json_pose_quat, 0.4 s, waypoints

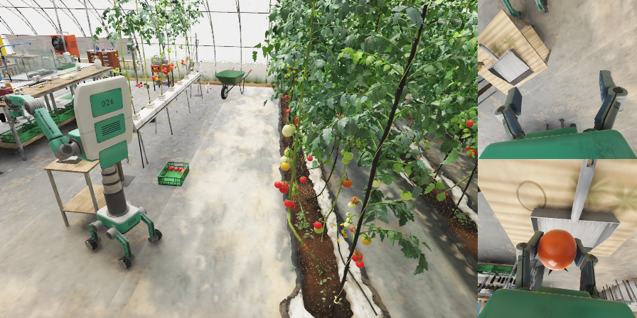R 575 -208 851, 30 7 -95, -21 98 0, 48. L 585 252 1175, 0 0 -100, 0 100 0, 116. Base. Camera -1889 1274 2020, 41 -78 -47, -88 -48 2
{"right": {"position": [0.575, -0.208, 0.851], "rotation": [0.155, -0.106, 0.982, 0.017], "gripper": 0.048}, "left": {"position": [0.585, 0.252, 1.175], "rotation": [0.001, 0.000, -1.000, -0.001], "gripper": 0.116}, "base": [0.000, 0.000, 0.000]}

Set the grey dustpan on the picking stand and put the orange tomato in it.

{"right": {"position": [0.636, -0.147, 0.816], "rotation": [0.113, -0.101, 0.988, 0.012], "gripper": 0.045}, "base": [0.000, 0.000, 0.001]}
